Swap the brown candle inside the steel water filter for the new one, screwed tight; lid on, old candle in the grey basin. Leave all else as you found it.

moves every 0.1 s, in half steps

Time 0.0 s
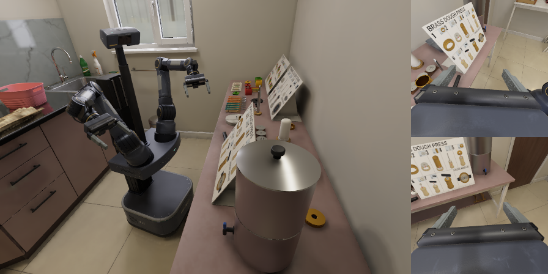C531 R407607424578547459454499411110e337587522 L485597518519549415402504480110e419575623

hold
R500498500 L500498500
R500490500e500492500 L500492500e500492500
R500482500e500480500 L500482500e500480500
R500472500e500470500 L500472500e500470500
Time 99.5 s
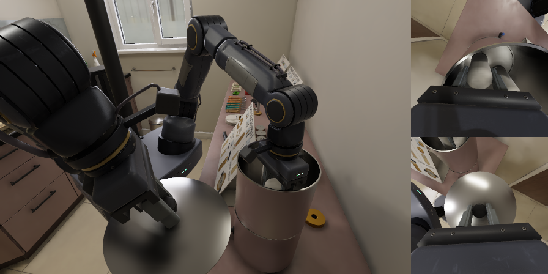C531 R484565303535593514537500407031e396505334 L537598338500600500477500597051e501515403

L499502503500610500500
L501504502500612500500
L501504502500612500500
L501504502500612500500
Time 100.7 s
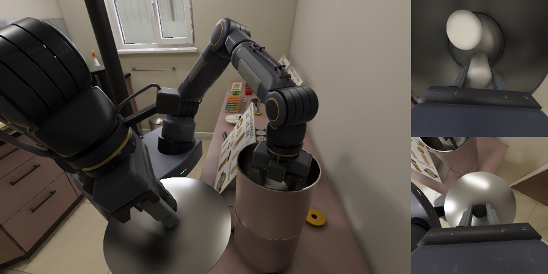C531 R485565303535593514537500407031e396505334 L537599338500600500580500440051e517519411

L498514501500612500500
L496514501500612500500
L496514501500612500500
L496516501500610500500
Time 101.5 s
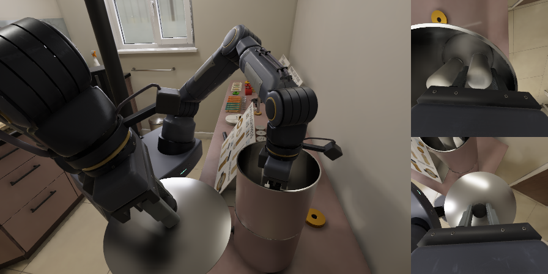C531 R485565303535593514537500407031e396505334 L538599338501600500449500414051e525524414

L497516503501544502500
L497516503501536502500
L497514503500526500500
hold
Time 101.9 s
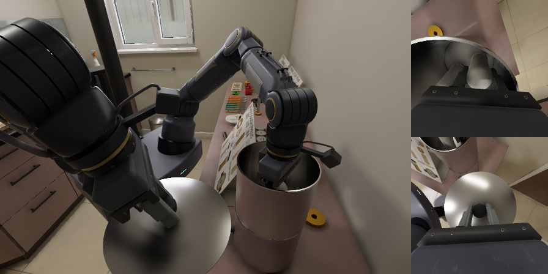C531 R484565303535593514537500407031e396505334 L537599338500600499430500429051e526525415

L497512503501508502500
hold
hold
L497506503500500500500
L497500503500500500510
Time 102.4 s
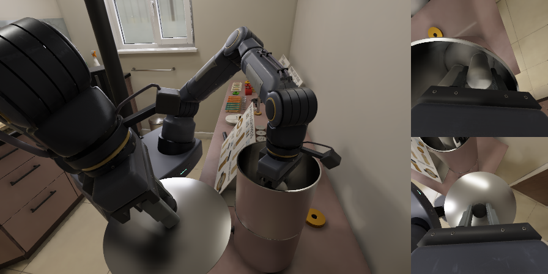C531 R485565303535593514537500407031e396505334 L537599338500600500429500430050e526525415

L497498503500498500508
hold
hold
hold
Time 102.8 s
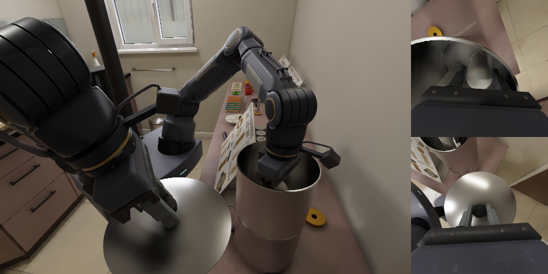C531 R485565303535593514537500407031e396505334 L537599338500600500429500430058e526525415

L501498502500500500500
L501496502
L499480503
L499462503
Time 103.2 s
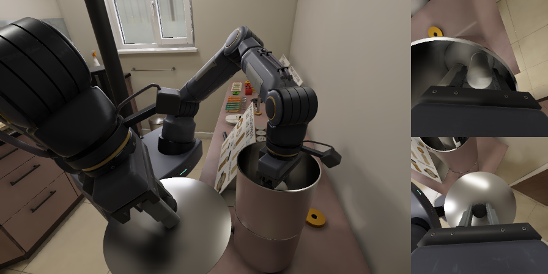C531 R485565303535593514537500407031e396505334 L537599338500600500429500430058e526525415

L499444503
L499432503500498500500
L500418504500494500500
L502416510500490500500
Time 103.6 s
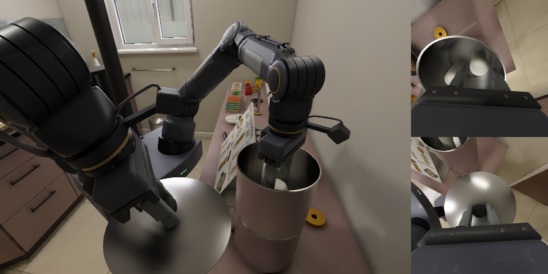C531 R485565303535593514537500407031e396505334 L537584338500600500430500428058e523522416

L513430527500490500500
L519450542500492500500
L520470541500494500500
L512484532500496500500
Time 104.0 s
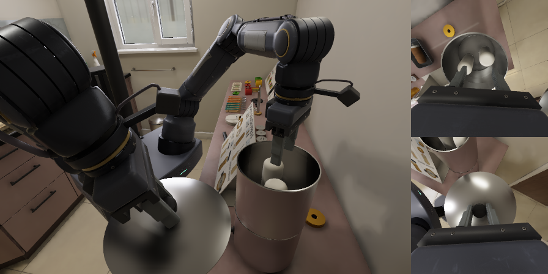C531 R485565303535593514537500407031e396505334 L541572345500600499435500424058e522518421

L507494517
hold
hold
L499498503
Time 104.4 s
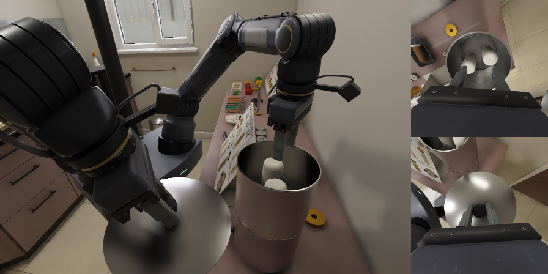C531 R485565303535593514537500407031e396505334 L542571346500600500435500424058e522517423

hold
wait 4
R515498518 L506496521499492498500
R534498532 L515490544496484495503
R554498550 L525482565493476494500
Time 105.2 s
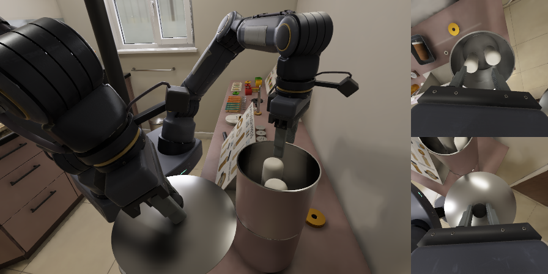C531 R488565305535593514537500407031e397505333 L543571350502600499440500420058e521515427

R569496561e537512468 L533478579491470493504
R578496568 L536478587490466491500
R578498568 L534478588490466491500
R576498569 L534478588490466491500
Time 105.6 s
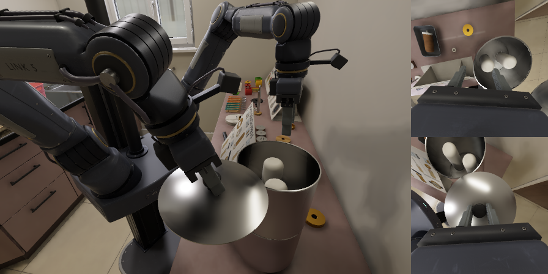C531 R504565318535593514537500407031e407507327 L551566367509599493460497409062e516508444

R578498568 L535476589490466491504
R580496567 L536476591490466491500
R575496565 L534476588492468490500
R576496567e579518499 L534476588492466490500
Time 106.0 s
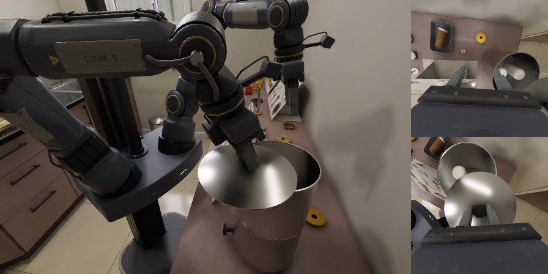C531 R521565332535593514537500407031e422510326 L559562386518598489483492402066e506504459

R576498567 L534476588492466490503
R569500561 L530480576492470490500
R562502555 L527482569493474492500
R548510541 L519486553493480494500
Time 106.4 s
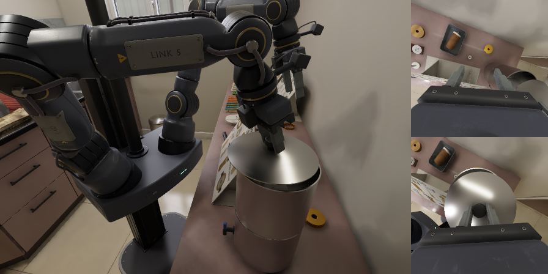C531 R536565345534593514537500407031e438513328 L566558402527596488505486401069e496501467

R530520527 L512488536496486495500
R514528514 L505492519
R504526505
R498516501
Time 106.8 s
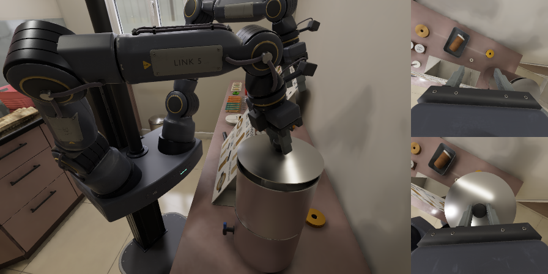C531 R541570349535593514537500407031e443515329 L568556407529595487511484402069e493501469

hold
hold
hold
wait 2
L496498500
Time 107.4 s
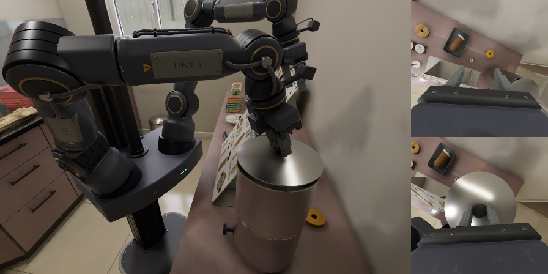C531 R541572349535593514537500407031e443515329 L568556407529595488511484402069e493501469

R497498499 L495498498
hold
hold
R496496500
hold
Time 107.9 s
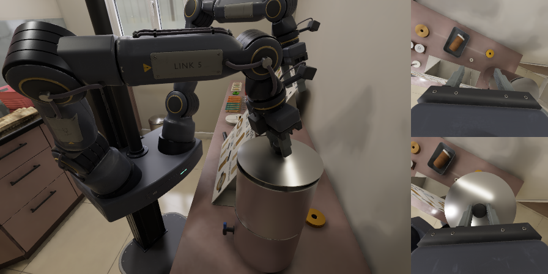C531 R541572349535593514537500407031e443515329 L568556407529595488511484402069e493501468

hold
hold
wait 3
R498502501
R498504501
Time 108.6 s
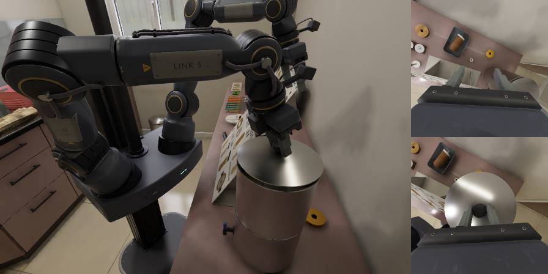C531 R541572349535593514537500407031e443515329 L568556407529595488511484402069e493501468

R497506499
R496506500
R496508500
R496508501e501506491
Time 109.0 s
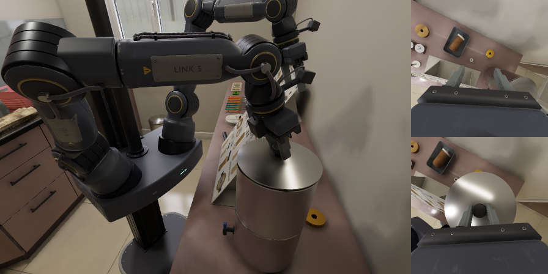C531 R541574349535593514537500407031e443516329 L568556407529595488511484402069e493501468

R498510501
R497508499
hold
R496504500
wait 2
R496500500
R497498499500500500524
hold
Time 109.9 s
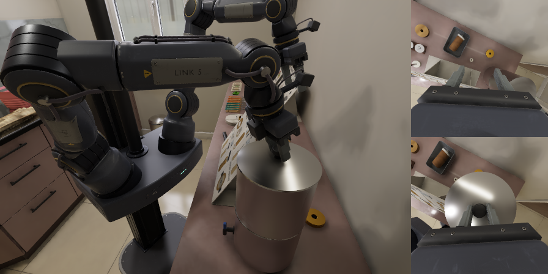C531 R541575349535593514537500407031e443516328 L568556407529595488511484402069e494501468

hold
hold
hold
hold
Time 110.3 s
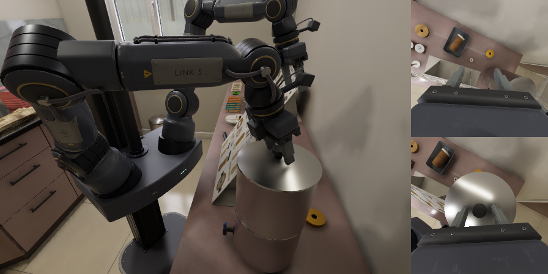C531 R541575349535593514537500407055e443516328 L568556407529595488511484402069e493501468

R496494500
R489478498
R481458495500500500505
R466440496
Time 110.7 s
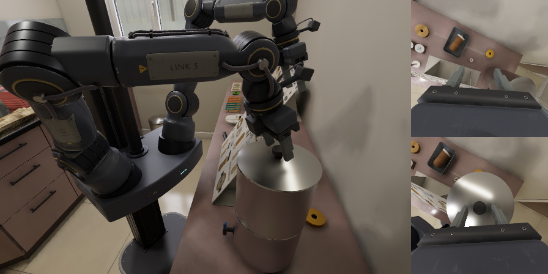C531 R539571348535593514537500407055e441515328 L568556407529595488511484402069e493501468

R452434499500500500509
R434440507
R418446515
R409452520500500500503
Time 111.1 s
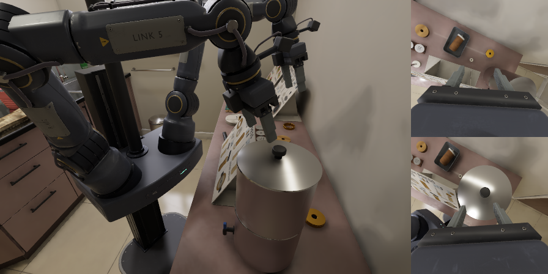C531 R526558350536592514537500407064e428508331 L568556407529595488511484402069e493501468

R407456521500500500505e416474516
R414460521
R426468518
R444476516
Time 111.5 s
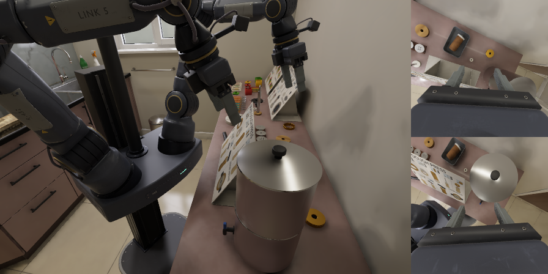C531 R509550354536592514536499407069e410503335 L567556407529595488511484402069e494501468

R461482511
R480490504
R492496501
hold
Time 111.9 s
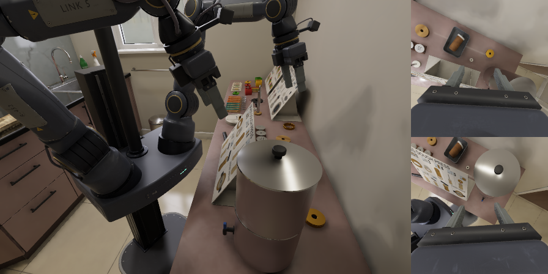C531 R504547355536592514537500407069e406502337 L568556407529595488511484402069e494501468

hold
R496498501
hold
R496498501
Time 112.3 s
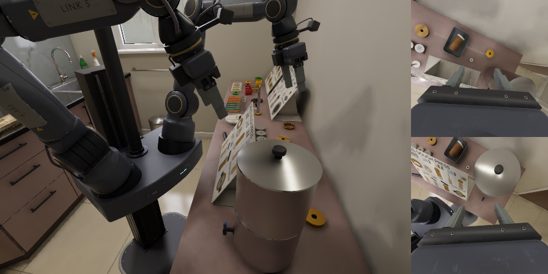C531 R504547355536592514537500407069e406502337 L568556407529595488511484402069e494501468

hold
hold
hold
hold
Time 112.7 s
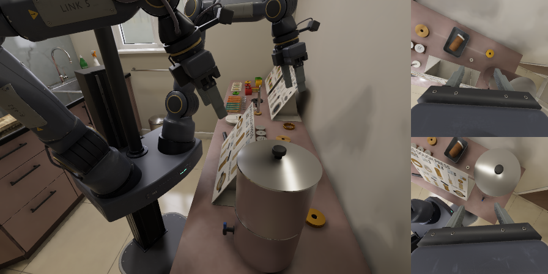C531 R504547355536592514537500407069e406502338 L568556407529595488511484402069e494501468

done
